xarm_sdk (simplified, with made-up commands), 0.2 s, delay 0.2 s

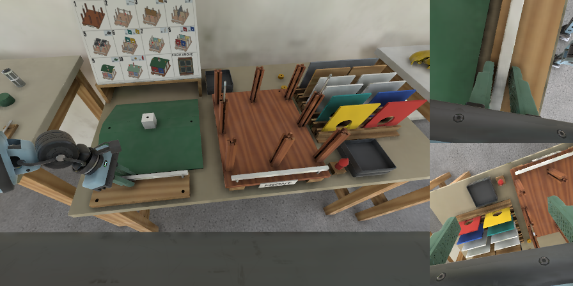R 379 -398 1249, 0 0 -100, 0 100 0, 110. L 407 265 782, 4 -41 -91, -99 -11 0, 20. Base. Head 0 56. Camera 180 0 1311, 57 0 -82, 0 -100 0
right.set_servo_cartesian([379.5, -398.4, 1249.4, 180.0, 0.1, -179.9])
right.set_gripper_position(850)
left.set_servo_cartesian([406.7, 264.6, 781.6, 179.8, -24.5, -83.7])
left.set_gripper_position(156)
base.move(0.0, 0.0, 0.0)
head.move(-0.1, 55.6)

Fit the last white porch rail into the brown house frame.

left.set_servo_cartesian([406.7, 264.5, 784.6, 179.8, -24.5, -83.7])
left.set_gripper_position(1)
base.move(0.0, 0.1, 0.0)
